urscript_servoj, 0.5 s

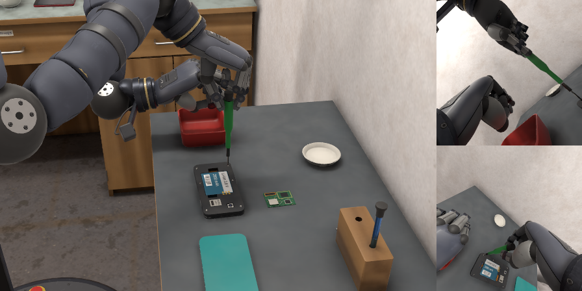R joints 27 20 -60 111 0 -86 49, 467 -40 1019, 6 -12 -99, 98 19 3, 2, tips 20 35 124, 18 59 125, 6 45 63, -10 43 56, -22 42 50. L joints 19 18 -87 81 -76 -91 107, 460 76 963, 84 25 -49, -51 3 -86, 0, tips 21 -44 80, 18 -48 125, 6 -43 74, -10 -40 67, -22 -39 60. Torso joints 921. Base. Camera 509 -868 1489, -6 83 -56, 100 7 -1
servoj([0.4722, 0.3557, -1.0422, 1.9357, -0.0039, -1.5037, 0.8564]) # right
rq_move(250) # right
set_thumb([0.020, 0.035, 0.124]) # right
set_index([0.018, 0.059, 0.125]) # right
set_middle([0.006, 0.045, 0.063]) # right
set_ring([-0.010, 0.043, 0.056]) # right
set_little([-0.022, 0.042, 0.050]) # right
servoj([0.3260, 0.3211, -1.5154, 1.4065, -1.3223, -1.5869, 1.8600]) # left
rq_move(255) # left
set_thumb([0.021, -0.044, 0.080]) # left
set_index([0.018, -0.048, 0.125]) # left
set_middle([0.006, -0.043, 0.074]) # left
set_ring([-0.010, -0.040, 0.067]) # left
set_little([-0.022, -0.039, 0.060]) # left
set_torso([0.921])
set_base([0.000, 0.000, 0.0000])

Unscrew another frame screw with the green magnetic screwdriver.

servoj([0.4943, 0.4284, -1.0523, 1.9422, 0.1219, -1.3609, 0.7121]) # right
rq_move(255) # right
set_thumb([0.018, 0.055, 0.116]) # right
set_index([0.020, 0.038, 0.116]) # right
set_ring([-0.011, 0.042, 0.056]) # right
servoj([0.3269, 0.3214, -1.5146, 1.4063, -1.3208, -1.5853, 1.8601]) # left
set_index([0.017, -0.048, 0.124]) # left
set_middle([0.006, -0.043, 0.075]) # left
set_base([0.000, 0.000, -0.0002])
